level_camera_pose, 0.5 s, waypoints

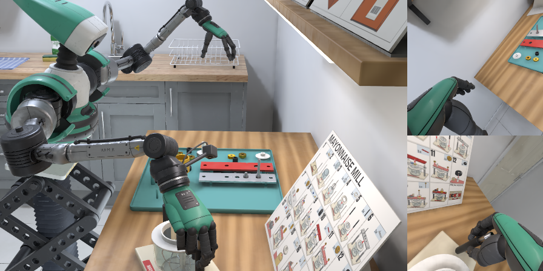R -7 527 759, 3 100 -3, 53 -4 -84, 9, tips 15 34 124, 24 58 126, 6 60 125, -10 43 56, -22 42 51. L 52 346 1833, 0 100 1, -92 -1 39, 96, tips 15 12 123, 21 -106 124, 4 -106 125, -13 -107 122, -28 -104 102. Base. Camera 640, 0 35 94, 100 0 0
R498632440503600497553496416009t500500500i500500500m500500500r500500500l500500500 L513587708500600501408499539096t500500500i500500500m500500500r500500500l500500500 B500500500

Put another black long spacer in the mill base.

R498632440503600497553496416023t501493500i500509500m500509500r500498504l500499503
